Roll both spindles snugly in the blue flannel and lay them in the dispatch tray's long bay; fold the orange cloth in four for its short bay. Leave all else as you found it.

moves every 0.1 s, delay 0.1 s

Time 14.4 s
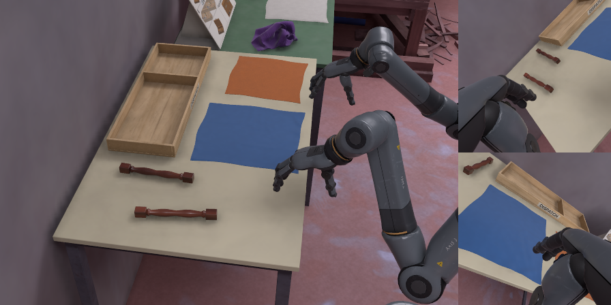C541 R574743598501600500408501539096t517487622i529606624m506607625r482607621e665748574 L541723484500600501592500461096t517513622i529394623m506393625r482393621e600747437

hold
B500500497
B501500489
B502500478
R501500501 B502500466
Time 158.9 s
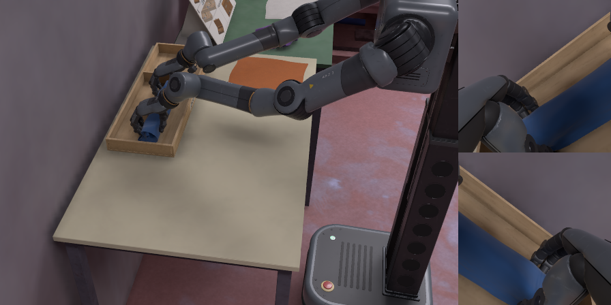C541 R444774648491600497402492516046t517512624i526574625m506575625r485570621e559707651 L436773603492600506598508484046t517485624i526423625m506423625r485426621e539711550

R501499499r499509500
R501499499i500502500m500502500 L501499501i500498500m500499500
hold
Rm500499500 Lt500500499i500501500
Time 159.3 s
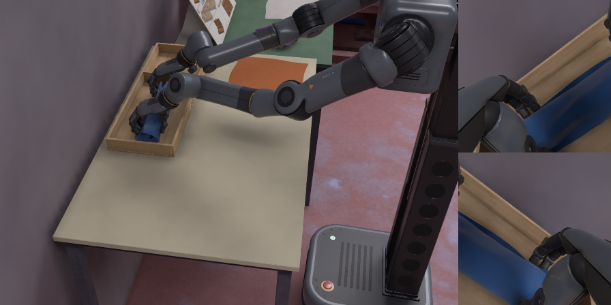C541 R444773648491600497402491516054t517512624i527583625m506583625r484581621e559708652 L436773603492600506598509484055t517489624i527417625m506418625r484418621e539711549

Lt500499500
L501499500
R501500500
R502495500 L501495499
R502483500500500499500 L501483499500500499500
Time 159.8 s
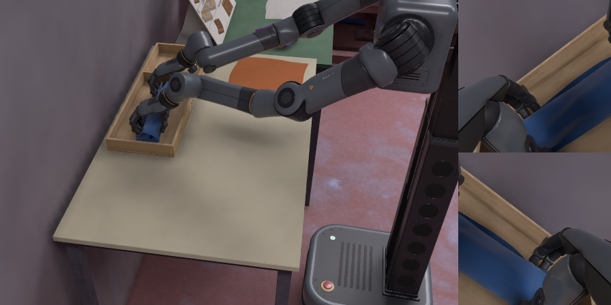C541 R444773648491600497402492516054t516512624i527582625m506582624r484582621e559708652 L436773603492600506598509484053t517488624i527418625m506418625r484418621e540712549

R503471500500500498500t500504500i500496500m500496500r500496500 L503470500500500498500t500497500i500504500m500504500r500503500
R506462502500500498500i500498500m500499500r500495500 L506462503499500498500i500502500m500501500r500506500
R513464506500500498500t501511499i500495499m500497500r500495499 L512464506499501498500t499500500i500500499m500501500r500502500
R525479515t500501500i500498500r500499499 L523478515499502499500t500499500i500501500m500501500r500502500
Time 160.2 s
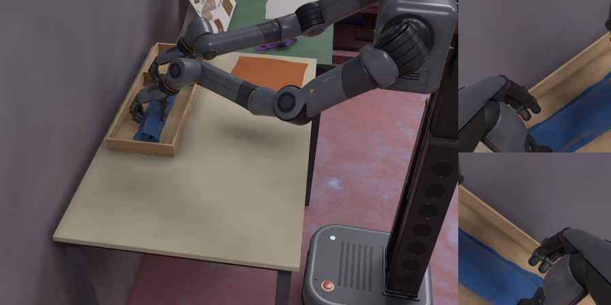C541 R446760648493600497402494516049t517515624i527580625m506580624r485578621e562710657 L438759604494600505598506484049t517486624i527420625m506420625r485422621e539712545

R535494522501500499500i500499500r500499500 L533493522499502499500t500493499i500505499m500504499r500499500
R541501527501500499500r500502500 L539500526498502499500t500500499i500501500m500501500
R542502528r500501500e538518530 L540501527498502500500t500499500i500501500m500501500e511512498
R543502528501500499500 L540502527499502500500t500502500i500499500e506507495
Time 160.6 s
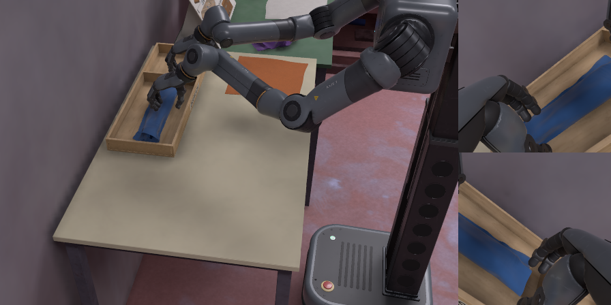C541 R461757658494600499402494516046t517516624i526578625m506578624r485578621e574718669 L453756613496600503598505481045t517483623i526423624m506422625r485422621e543717543

R542502526501500498500 L539502526499502499500e506506498
R542503526501499498500 L539502526499502499500e503503499
R542503528 L540502527499502500500e503502501
R542503528501500499500 L540502526498502500500e503502504
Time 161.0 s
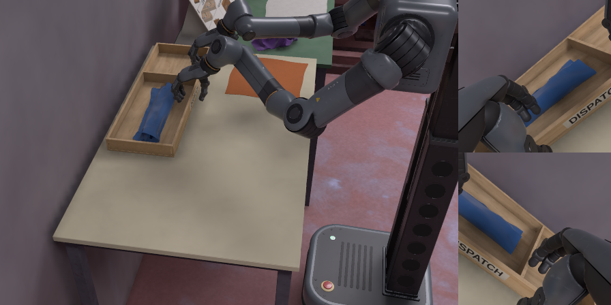C541 R479757670495600500401495516046t517515624i526578625m506578624r485578621e591724680 L470757624495600502597505478046t517484623i526422624m506422625r485422621e546720542

R541503527 L540501527498502499500e500500505
R541503527501500499500 L540500527499502499500e494495504
R541502528 L539501526499503499500e496495507
R541501527501500499500 L539502525e503500512
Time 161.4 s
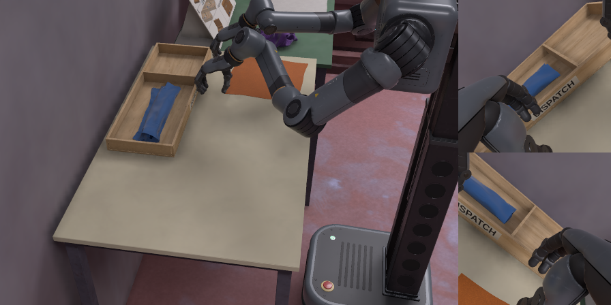C541 R498758682496600502401495516046t517515624i526578625m506578624r485578621e609725688 L488757636495600500597504475046t517484623i526422624m506422625r485422621e546719544

R541502527501500498500 L540502526499502500500
R542502527501500498500 L540501527498502500500
R542502527501500499500 L539501527498502500500
R541502527501500499500 L539502526499502499500
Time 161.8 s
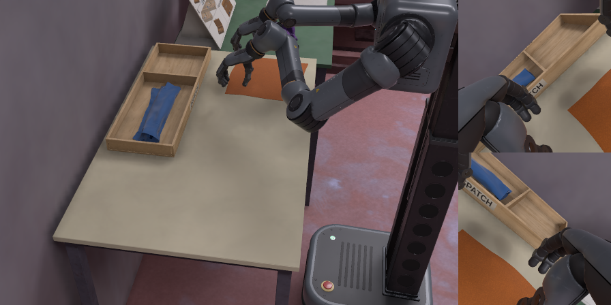C541 R516759694497600504401496515046t517515624i526578625m506578624r485578621e628722693 L505758647495600498596504472046t517484623i526422624m506422625r485422621e548720550

R541502527501500499500 L540502526499503499500
R541502527501500499500 L540501526e507497522
R536501524501500499500 L535501523499502500500e499491519
R520501513 L519500512e497492510
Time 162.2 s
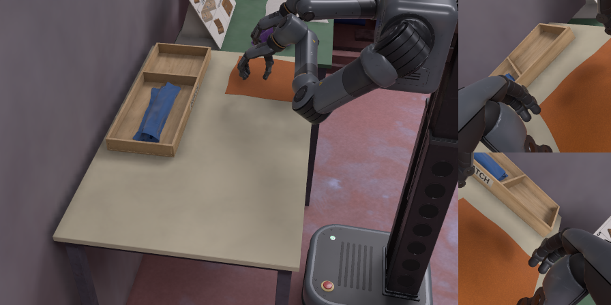C541 R534759706498600505401497515046t517515624i526578625m506578624r485578621e646715694 L522758658496600496595503469046t517484623i526422624m506422625r485422621e553721560

R505500503 L505500503e498497503
hold
hold
R500500500
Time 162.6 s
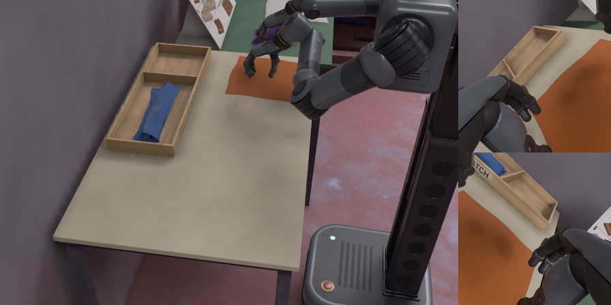C541 R537759708498600505401497515046t517515624i526578625m506578624r485578621e651712694 L525759660496600496595503468046t517484623i526422624m506422625r485422621e552719563

hold
R501501501
hold
hold
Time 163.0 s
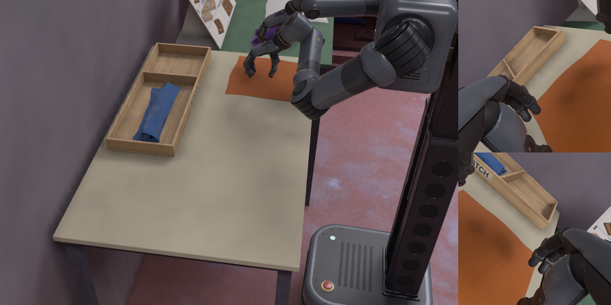C541 R537760708498600505401497515046t517515624i526578625m506578624r485578621e651712694 L525759660496600496595503468046t517484623i526422624m506422625r485422621e552719562

hold
R501500500
L500500500
R500507500 L500507500e498498500
R499517500500499500500 L500517500e495496500
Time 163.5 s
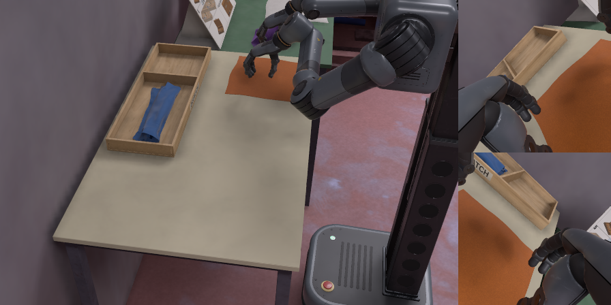C541 R537760708498600505401497515046t517515624i526578625m506578624r485578621e651712694 L525759660496600496595503468046t517484623i526422624m506422625r485422621e552719562

R498523500 L500523500500499500500e493494500
R498524500 L500524501e493493501
R498523500 L500523501e497496502
R498523500500499500500 L500523500500499500500e499498502
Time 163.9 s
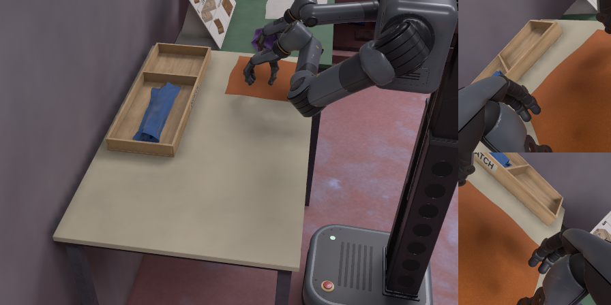C541 R537769708498600505401498515046t517515624i526578625m506578624r485578621e650715692 L525768660496600496595503468046t517484623i526422624m506422625r485422621e549716563

R499518500 L501518500e498497502
R500511500 L500511500e497496502
R500507500 L500507500e496495501
R500507500 L500506500e497496501
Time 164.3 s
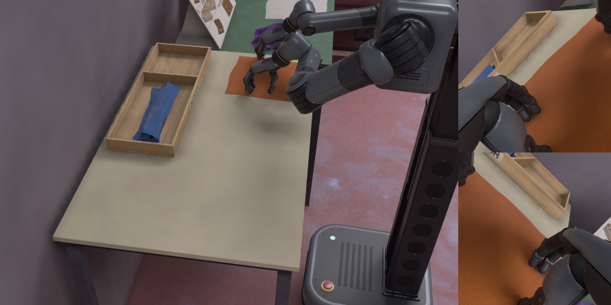C541 R536776708498600505401498514046t517515624i526578625m506578624r485578621e649717691 L525775660496600495595503469046t517484623i526422624m506422625r485422621e549715564

R501508500 L500506499e498498500
R501508501500500500500t501501500 Le499500499
Lt500502501
hold
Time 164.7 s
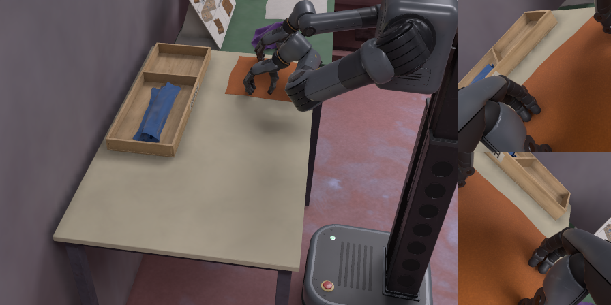C541 R536776708498600506401498513046t516515623i526578625m506578624r485578621e648718691 L526776660496600496595503469044t517483623i526422624m506422625r485422621e547713564

Rt501501500i500499500m500499500r500499500 Lt500500501m500501500r500501500
R500507501t501502500r500495500 L498506500t500499500i500501500r500505500
R499507501t501507500i500496500m500498500r501494500 L497506501t500492499i500504500m500503499r501506500
R498507501t501503500m500497500r500498500 Lt501486498i499507499m500504499
R497507501t501501500i500495500m500495500r500498500 L496506500500500501500t502483497i499508499m500505499r500503500
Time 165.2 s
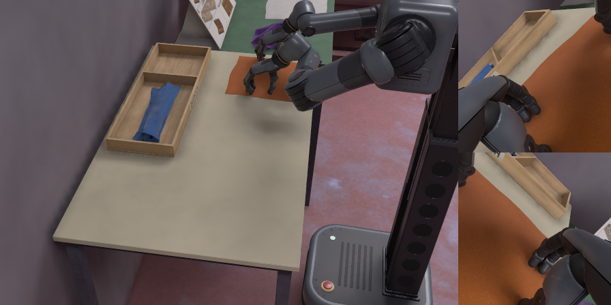C541 R536776708499600506401498513045t516515623i526577625m506577624r485574621e648718691 L526776660497600496595502469043t516483623i526423624m506424625r485426621e547713564

R496507501t501500500i500495500m500495500r500497500 L495506501t502485497i499508499m500504499r500503500
Rt501502500i500499500m500501500r500496500 L495505501500500501500t501489498i500506499m500504499r500504500
R498507501500500502500t501510500i500497499m500499500r500496500 L496504500500500501500t500493499i500505500m500504500r500504500
R498507502t502518498i500494498m500498499r500497500 L497504500i500504500m500504500r500504500e497496501
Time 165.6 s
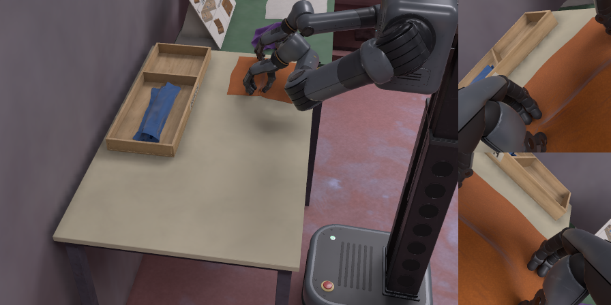C541 R535776708499600506401498513044t516512623i526571625m506573624r485571621e647718691 L524776661495600496595503469020t518467621i525432623m506429623r485430621e547713565

R498507502t502521498i499492498m500496499 L497504500t500496500i500504500m500504500r500504500e497495502
R497507501499500502500m500496499r500498500 L496504501499500501500t500496500i500504500m500504500r500504500e499497501
R496506500t501498502i500502502m500499501r500497500 L496504501500500501500t500496499i500504500m500504500r500504500
R497506500500500502500t501499502i500501502m500496501r500496500 L497504500500500501500t501496499i500504500m500504500r500503500
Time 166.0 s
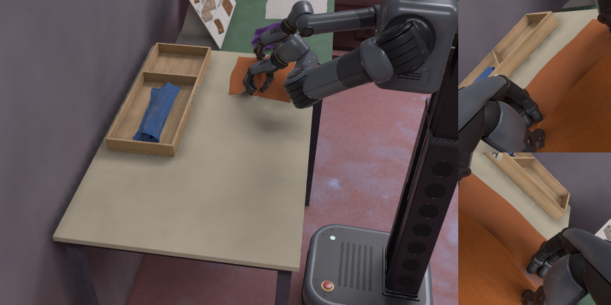C541 R534777709497600506401496513022t516529622i525564623m506570624r486568621e647718691 L523776661493600497595505469010t518462620i525437623m506434623r486435621e546712565

R498506500500500502500t501494502i500499501m500491501r500496500 L497504500t501496499i500503500m500504500r500503500
R499507501t501496501i500495500m500495500r500496500 L497504500i500503500r500503500
R498507501500500501500i500495500m500495500r500496500 L497504501500500501500t500496499m500502500r500503500
R498507501500500502500i500495500m500495500r500495500 L496504501t500495499i500503500m500502500r500503500
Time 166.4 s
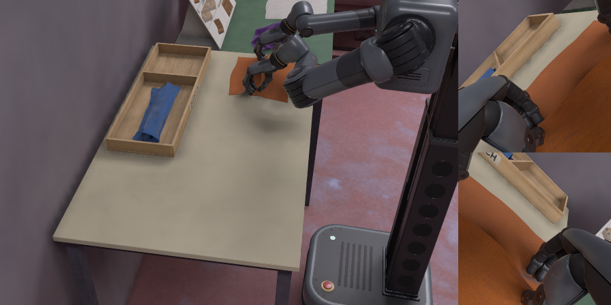C541 R533776709495600506401494513021t516526623i525564625m506563625r486563621e646719691 L522776661492600497595507469004t518460620i525441623m506439623r486439621e546712565

R498508501i500495500r500495500 Lm500502500
R498508501i500495500m500495500r500495500 L496504500499500501500t501495499m500502500r500502500e497496502
R498508501i500495500m500494500r500495500 L496503501t501494498i500503499m500502499r500502500e495493502
Ri499494500r500495500 Li500504499m500502499e495493502
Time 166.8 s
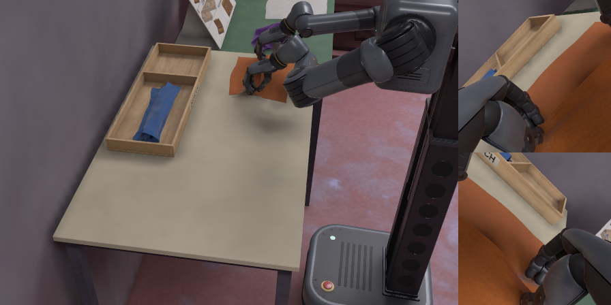C541 R532776709493600507401492513019t516523623i524558625m506558625r487557621e646719690 L522776662490599498595509469001t517459620i525442623m506441623r486442621e546711565

R500507501i499494500m500494500r500495500
Ri499494499m500494499r500495500 L498502500m500501500r500501500
Ri500494499m500494500r500495500 L499502500t501494498
Rt501509499m500499499
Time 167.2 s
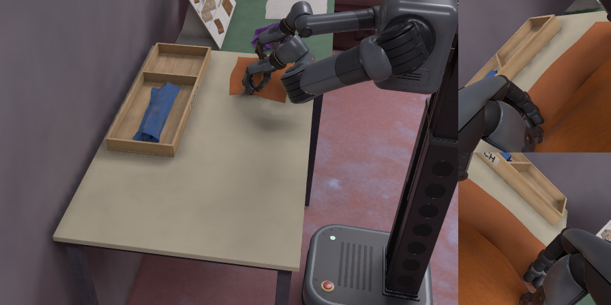C541 R532776709494600507401493513013t516522624i524551625m506551625r487551621e646719690 L521776662490599498595509469000t517458620i524443623m506443622r487443621e544709566

Rt502516498i500494498m500499499 Lm500501500
Rt501507500i500499500m500499500
Rt501505501i500502501 Li500505499r500501500
Rt501504500i500499500m500499500
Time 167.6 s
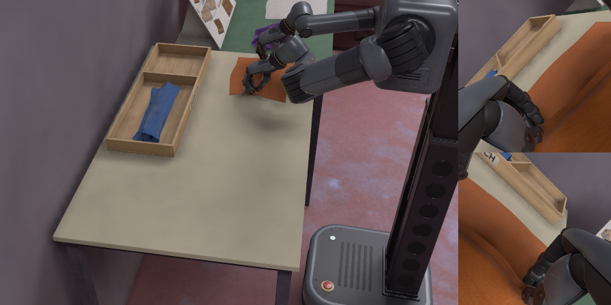C541 R532776709493600507401493513000t516530623i523546623m506548624r487548621e646719690 L521776662490599498595509469000t517458620i524442623m506443623r487444621e544709566

Rt502511497i500495498m500497498 Lt501494498
Rt502517495i499491496m500495497 Lm500501500
Lt501493498
hold
R500506501 Li500505498m500501500r500501500
R500505501 L499502500i500506498m500502500
R500504501 L499501500
